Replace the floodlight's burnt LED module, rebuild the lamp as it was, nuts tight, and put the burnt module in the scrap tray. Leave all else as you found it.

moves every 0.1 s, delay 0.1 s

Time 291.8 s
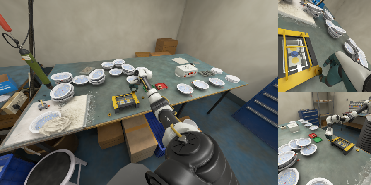C541 R491639413501600500412501547023t507518624i516568625m506544566r490541558l478540552e536601327 E455538

R512497471t509507500m500500505r500500503
R525497499m500500502r500500502l500500503
R525499525t501501500i500501500m500500502r500500502l500500503
R507499533t499500500m500500502l500500502
R490499526i499494499m500500503r500500502l500500502
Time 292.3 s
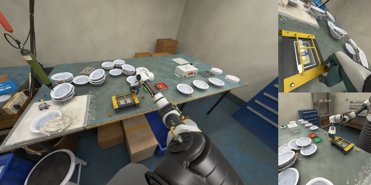C541 R498639415500600500412500547018t516524624i515572626m507543571r490540563l478539558e540599329 E455538

R474498499r500500502
R474496474i500499500m500500502
R491498464m500500502l501500501
R509498469t509506500r500500501
R524498494t505505500
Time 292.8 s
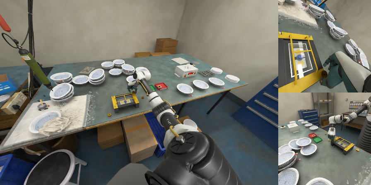C541 R490639408500600500412500547020t513522624i515570625m507543574r490540565l479539559e542604325 E455538

R527498521t501501500
R511499532
R493499528
R476499504
R473496479
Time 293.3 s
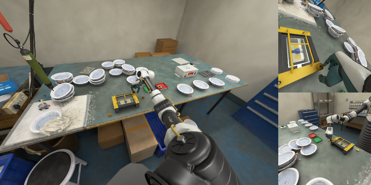C541 R495640417499600499412500547018t515524624i515570625m507543574r490540566l479539559e534598330 E455538

R487497465
R505498467t507505500
R521498487t505507500
R527498516t501502500
R516498532
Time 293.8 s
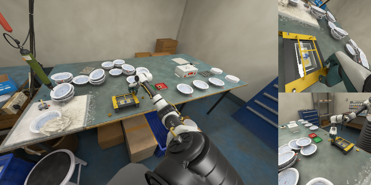C541 R495639408500600500412500547018t516524624i515571625m507543574r490540566l479539559e544602326 E455538

R497499531t499499500
R479499510i500494499
R472497484i500499500
R482496467
R501497466t506504500
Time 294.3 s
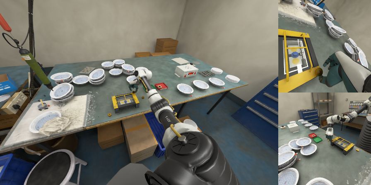C541 R490639411500600500412500547025t510517625i515570625m507543574r490540566l479539559e537602326 E455538

R518497481t507508500
R528499510t502503500
R520499530t500501500
R500499532500501500500
R481499515t499499500i499493499
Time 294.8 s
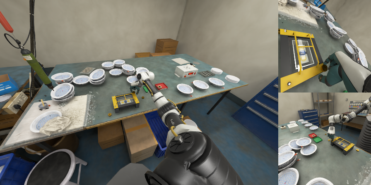C541 R498639415500600500412500547019t516524625i515573626m507543574r490540566l479539559e538598330 E455538

R472497489i500498500
R479496469
R498497465t505503500
R516497476t508509500
R527498505t503504500
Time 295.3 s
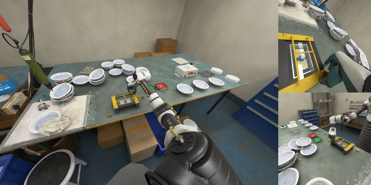C541 R491639408500600500412500548019t514522625i515570626m507543574r490540566l479539559e544604324 E455538

R523499527t500501500
R503499533
R485499521i499493499
R473498494i500498499
R476496471
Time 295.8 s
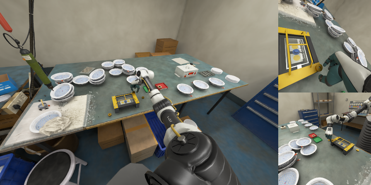C541 R493640417499600499412500548017t515524625i515570626m507543574r490540566l479539559e534598329 E455538

R494498464
R512497471t509507499
R526498499t504504499
R525499524t501501500
R506499533t499500500
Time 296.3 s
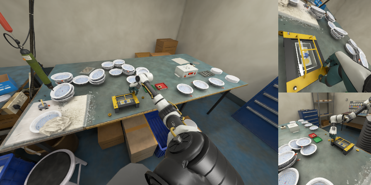C541 R496639412499600500412499547020t516524624i516576626m507543574r490540566l479539559e543601327 E455538

R489499525
R474498499t499500500
R474496475
R490497464
R509498469t509506500
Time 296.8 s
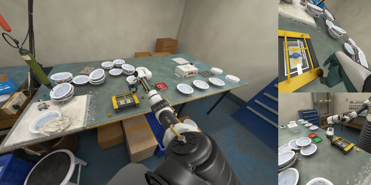C541 R490639412500600500412500548025t508517625i515570625m507543574r490540566l479539559e538603325 E455538

R524498493
R527499521t501501500
R511498532
R493499528t499500500
R476499505
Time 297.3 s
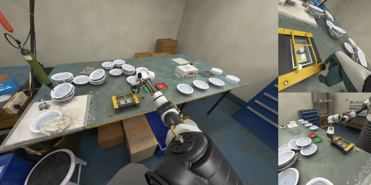C541 R496640417499600499412499548018t515524624i515570625m507543574r490540566l479539559e537598330 E455538

R473497479
R486497465
R505497467t507505500
R521497487t506507499
R528499516t501502500
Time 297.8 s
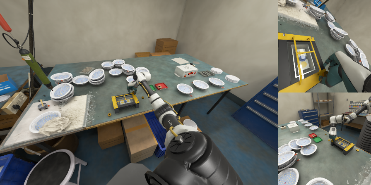C541 R493639407500600501412500548018t515523624i515570625m507543574r490540566l479539559e545604325 E455538

R516500531
R497499531t499499500
R478499510i499495500
R473496484
R479496468
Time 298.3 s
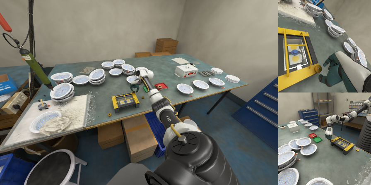C541 R493640416499600500412500548020t513522624i515570625m507543574r490540566l479539559e535600328 E455538

R486497473t506504500
Rt507509500
Rt502503500
hold
Rt501502500
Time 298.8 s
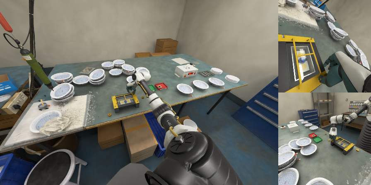C541 R488639409500600500412500548019t514522625i515570626m507543574r490540566l479539559e537604326 E455538

R509498494
R522498488t502503500
R529498499
R527498522t500500499
R509498532t499499500
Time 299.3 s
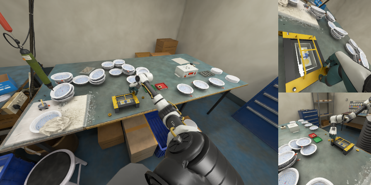C541 R495639409499600500412499548018t516525624i515572626m507543574r490540566l479539559e544602326 E455538

R491499528
R474499502
R473496477
R489497465
R507498468t508506500
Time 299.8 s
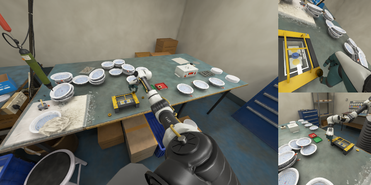C541 R490639410500600500412500548022t511519625i515570626m507543574r490540566l479539559e538603326 E455538

R522498490t505506500
R527499518t501501500
R513498532
R495499530
R477499508
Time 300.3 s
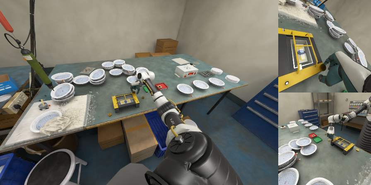C541 R498639416499600500412499548018t515524625i515571626m507543574r490540566l479539559e537598330 E455538

R473497481
R484496470
R501495482t507505500
R513493499t506508499
R512496505
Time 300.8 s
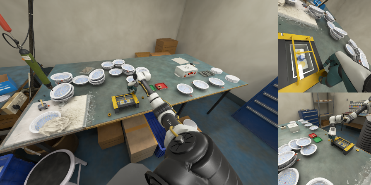C541 R492638411500600500412500548019t515523625i515570626m507543574r490540566l479539559e539602327 E455538

R505498502t500501500
Rt499499500
hold
hold
hold
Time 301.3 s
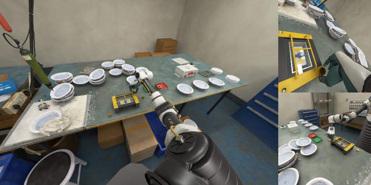C541 R494638412499600500412500548018t515524624i515570626m507543574r490540566l479539559e540601327 E455538

hold
R500499499
hold
hold
hold
R498485495
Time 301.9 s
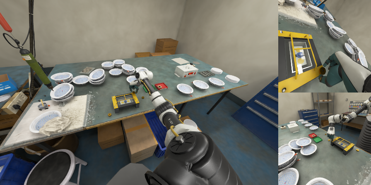C541 R494638412500600500412500548018t515524624i515570626m507543574r490540566l479539559e540601327 E455538

R494474490t500498500i500502500
R485469479
R475474468500498500500
R468482459500495500500
R465490456500493500500
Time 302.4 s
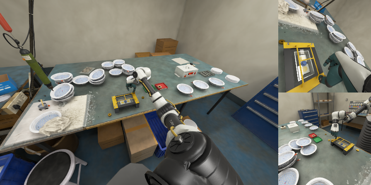C541 R483627399500600501410499544020t515522624i515572626m507543574r490540566l479539559e542604325 E455538

R464497455500493500500
R463500455499493500500
R464502455499493500500
R464504456500493500500
R464508455500493500500
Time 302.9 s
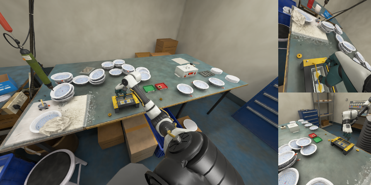C541 R464629377500600500406500533020t515522624i515572626m507543574r490540566l479539559e532616316 E455538

R465512457500492500500
R468521460
R472529465500497500500
R481533475
R489531486
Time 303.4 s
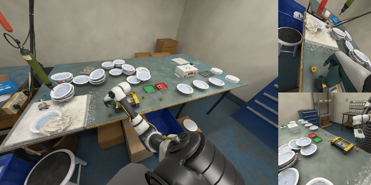C541 R452640361500600500404500527020t515522624i515572626m507543574r490540566l479539559e518626300 E455538

R496522494
R499513497
R500504499
hold
hold
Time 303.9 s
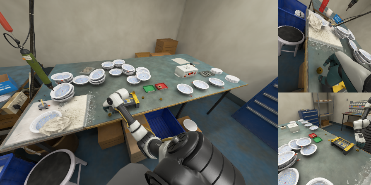C541 R450647360500600500404500527020t515522624i515572626m507543574r490540566l479539559e517628296 E455538

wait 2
R496507501
R493515502
R493521501499501500500
R497519500
R500512499
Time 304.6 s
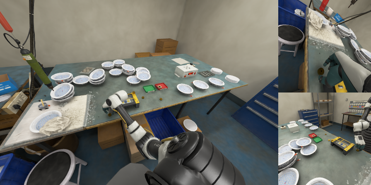C541 R448654361500600499404500527021t515522624i515572626m507543574r490540566l479539559e516628294 E455538

hold
hold
Rt500506500i500493500
Rt500512500i501488500
Rt500502500i500497499
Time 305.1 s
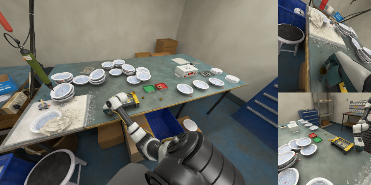C541 R448656361500600499404500527012t515528625i515565626m507543574r490540566l479539559e516629294 E455538

Rt500507499i501493498m500500499r500500499l500500499
Rt501512496i502487495m500500497r500500497l500500497
Rt502517495i503483495
Rm500500497r500500497
Rm500500497r500500497l501501498
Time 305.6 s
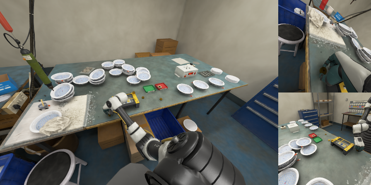C541 R448656361500600499404500527010t515529624i516564625m507543571r490540563l479539557e516629294 E455538

Rt502516495m500500497l501501498
Rm500500497r500500497l501501498
Rm500500497r500500497l500500498
hold
Rt502515496m500500497r500501497l500500498
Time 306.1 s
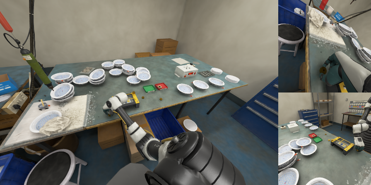C541 R448656361500600499404500527010t515529624i516565625m507543567r490540559l479540553e516629294 E455538

hold
R499498500
Rm500501498r499501499l500501499
hold
hold
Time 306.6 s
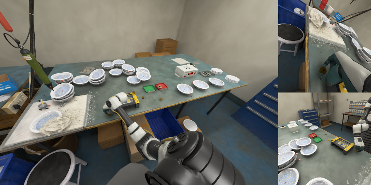C541 R448656361500600499404500527011t515529624i516564625m507544563r490542557l478541551e516629294 E455538

R500486498m500501499r500501499l500501499
R501473499
R502459501
R504453503
R511454509500498500500
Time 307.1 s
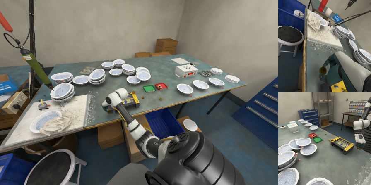C541 R449640362499600500404500527011t516529624i516564625m507545562r490542556l478542551e515626299 E455538

R519463516500497499500
R523477519500496499500
R521487518500497500500
R514495512
R507496506500499500500
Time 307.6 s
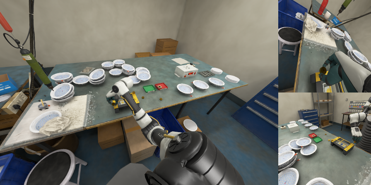C541 R458632370500600500403500523011t516529624i516564625m507545562r490542556l478542551e524620310 E455538

R502498501500499500500
hold
hold
hold
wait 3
R501502497502500501500t502516495r500501500
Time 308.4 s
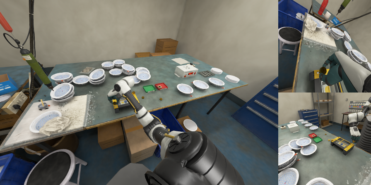C541 R459632371500600499402500522011t516529624i516564625m507545562r490542556l478542551e525619311 E455538

R502505496503500501500
R503507496
R502506498
hold
hold
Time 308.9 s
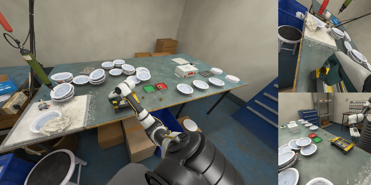C541 R460636370499600502402499522011t516529624i516564625m507545562r490543556l478542551e528621309 E455538

R499498498
hold
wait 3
R500500499
R500502499
R500504499
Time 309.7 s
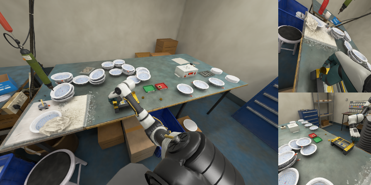C541 R460636370499600502402499522011t516529624i516564625m507545562r490543556l478542551e527621309 E455538

R500504498501500500500
R500504498
R500503498
R500501499
Rt503516495i501484495
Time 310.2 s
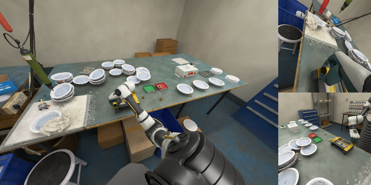C541 R460639370499600503402499522011t515529624i516565625m507545562r490543556l478542551e528622307 E455538

hold
hold
R500499499499500500500t501508498i501492498
R501499497497500499500t499500500i501500500
R505499488t500498500i501502500
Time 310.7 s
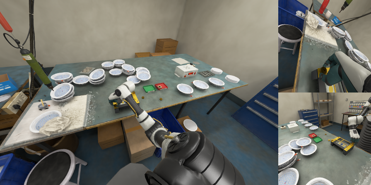C541 R460639370500600501402499522012t515529624i515566625m507545562r490543556l478542551e527622308 E455538

R509499482t500496500i500503500
R512499501i500501500
R509498526
R494498532
R480499519i499491498
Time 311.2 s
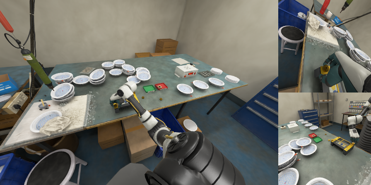C541 R463639373500600500402500522020t515525624i515575626m507545562r490543556l478542551e530620312 E455538

R475498487m500499502r500499502l500499501
R485497465t500499501i500500499m500499507r500498504l500498504
R505497464i500502500m500498507r500499503l500499503
R521498480t508508500m500499505
R525499512t503503500i500501501m500500503r500500502l500500502
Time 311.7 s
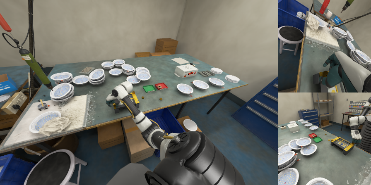C541 R458639365500600500402500522019t514523625i515569625m507543569r490542559l478541554e529624305 E455538

R515499533t501500500m499500503
R494498533t499499500m499500503l501498503
R479499517i499491499r500500502l501498503
R474498486m500500502l501499503
R485497464i500499500r500500502
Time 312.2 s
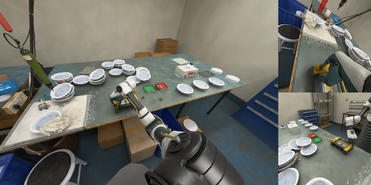C541 R458640375500600499402500522018t515524625i515570626m506543573r490541562l479539557e523620309 E455538

R506497464t503502500r500500502
R521498481t508508500l500500501
R525499512t503503500r500500502
R515499533t501501500r500499501
R494498532t499500500r500499501
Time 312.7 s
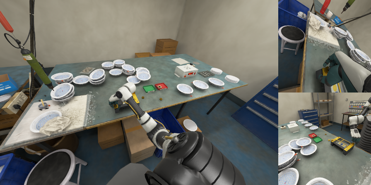C541 R463639371499600500402499521021t516524625i516577627m506543574r490541565l478539559e531621310 E455538

R479499517i499491499r500499501
R475498486i499497499
R485497464
R506497464
R521498480t508507499
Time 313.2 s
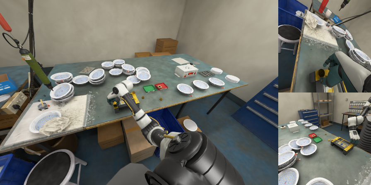C541 R456639367500600500402500522022t511519625i515569625m506543574r490540566l478539559e524624305 E455538

R525499512t502503499
R514499533
R494498533
R480499517t500499500i500492499
R475498486
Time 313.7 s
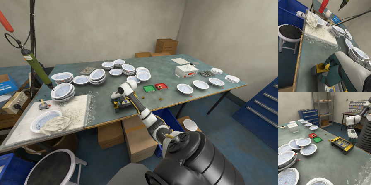C541 R461639375500600499402500522018t515524624i515571625m506543574r490540566l479539559e525619311 E455538

R484497465i500499500
R505497464
R521498480t507508500
R525499511t502503500
R515499533t500501500
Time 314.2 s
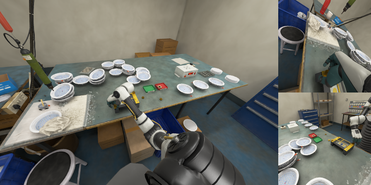C541 R461639365500600500402500522018t516523624i515570625m506543574r490540566l479539559e532623307 E455538

R494498533
R479499517i499492499
R475498485i500497500
R485497464i500499500
R506497464
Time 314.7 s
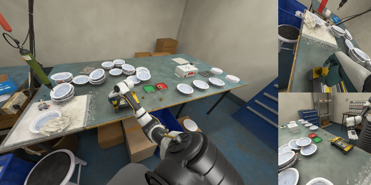C541 R456639369500600500402501522025t509517624i515570625m506543574r490540566l479539559e523622307 E455538

R521498481t507508500
R524499512t502503500
R515499533t500501500
R494498533
R480499517i499492499
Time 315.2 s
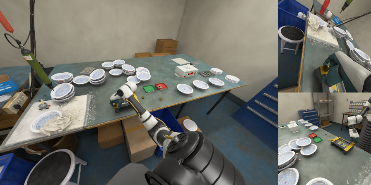C541 R463639373500600500402500522020t516524624i515575626m506543574r490540566l479539559e529620312 E455538

R475498485
R485497464i500499500
R505498464t503501500
R521498481t507507500
R525499511
